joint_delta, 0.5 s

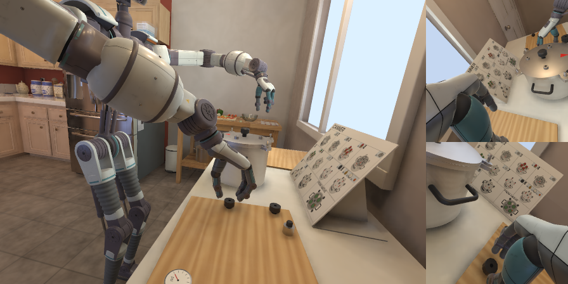R joints 96 69 -116 114 43 -38 57, 605 -324 921, -1 0 -100, 97 24 -1, 40, tips 21 28 153, 33 88 155, 10 89 154. L joints 116 59 -113 101 108 -45 -18, 691 253 1150, -1 0 -100, -62 78 0, 37, tips 21 -19 154, 21 -97 155, 9 -55 93. Torso joints 561. Base. Camera 646 -895 1213, -18 96 -24, 98 20 8

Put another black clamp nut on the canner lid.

R479490505491476505520500t500500500 L500500500501500500501499t500500500i500500500m500500500 B500500500
